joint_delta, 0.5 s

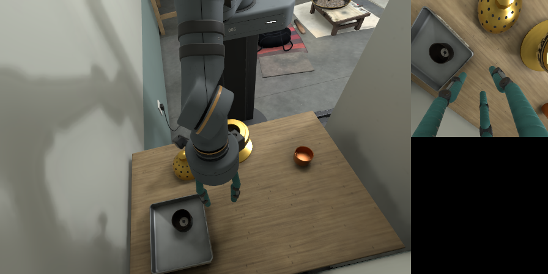R joints 28 -18 54 80 -14 50 -114, 654 -155 73, 6 -2 -100, -100 -3 -6, 62. Torso joints 764. Base. Camera 857 -139 597, -59 -5 -81, 11 98 -14

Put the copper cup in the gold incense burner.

R443423419672522415661500 B500500500
